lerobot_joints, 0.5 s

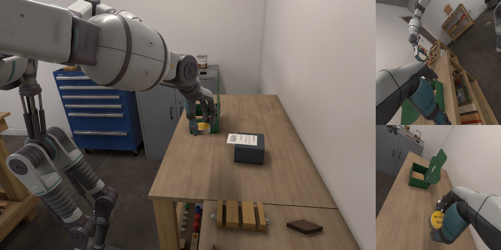R joints 119 48 -123 109 95 -31 -4, 659 -116 191, 5 -2 -100, 50 86 0, 50, tips 21 22 153, 30 93 155, 6 92 155. L joints 46 108 -57 129 141 -33 -92, 411 396 213, 30 -9 -95, -21 96 -16, 119, tips 21 14 152, 30 -130 153, 6 -130 154. Torso joints 553. Base. Camera 703 -834 559, -11 89 -45, 99 10 -6
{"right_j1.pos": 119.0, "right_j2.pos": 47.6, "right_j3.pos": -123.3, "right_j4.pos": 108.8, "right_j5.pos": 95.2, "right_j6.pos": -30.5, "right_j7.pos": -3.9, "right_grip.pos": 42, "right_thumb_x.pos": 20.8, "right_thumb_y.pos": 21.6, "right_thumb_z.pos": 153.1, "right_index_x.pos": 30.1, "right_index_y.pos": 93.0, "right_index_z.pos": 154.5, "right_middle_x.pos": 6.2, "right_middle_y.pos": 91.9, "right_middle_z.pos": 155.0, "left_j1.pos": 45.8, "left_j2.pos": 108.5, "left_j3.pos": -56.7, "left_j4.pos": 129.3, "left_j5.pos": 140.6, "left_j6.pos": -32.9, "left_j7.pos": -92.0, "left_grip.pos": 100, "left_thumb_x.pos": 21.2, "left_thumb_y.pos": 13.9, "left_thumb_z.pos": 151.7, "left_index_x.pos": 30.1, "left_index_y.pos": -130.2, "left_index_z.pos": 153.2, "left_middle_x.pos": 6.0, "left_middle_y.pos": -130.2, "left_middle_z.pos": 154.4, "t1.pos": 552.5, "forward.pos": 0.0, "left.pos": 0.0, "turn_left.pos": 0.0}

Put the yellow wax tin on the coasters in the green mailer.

{"right_j1.pos": 119.0, "right_j2.pos": 47.6, "right_j3.pos": -123.3, "right_j4.pos": 108.8, "right_j5.pos": 95.2, "right_j6.pos": -30.5, "right_j7.pos": -3.9, "right_grip.pos": 30, "right_thumb_x.pos": 21.5, "right_thumb_y.pos": 32.6, "right_thumb_z.pos": 151.6, "right_index_x.pos": 30.0, "right_index_y.pos": 85.5, "right_index_z.pos": 153.5, "right_middle_x.pos": 6.5, "right_middle_y.pos": 88.0, "right_middle_z.pos": 154.1, "left_j1.pos": 45.7, "left_j2.pos": 108.4, "left_j3.pos": -56.6, "left_j4.pos": 129.4, "left_j5.pos": 140.6, "left_j6.pos": -32.9, "left_j7.pos": -92.0, "left_grip.pos": 100, "left_thumb_x.pos": 21.3, "left_thumb_y.pos": 13.5, "left_thumb_z.pos": 151.9, "left_index_x.pos": 29.7, "left_index_y.pos": -129.9, "left_index_z.pos": 153.4, "left_middle_x.pos": 6.2, "left_middle_y.pos": -130.1, "left_middle_z.pos": 154.4, "t1.pos": 552.6, "forward.pos": -17.8, "left.pos": 78.9, "turn_left.pos": 0.4}
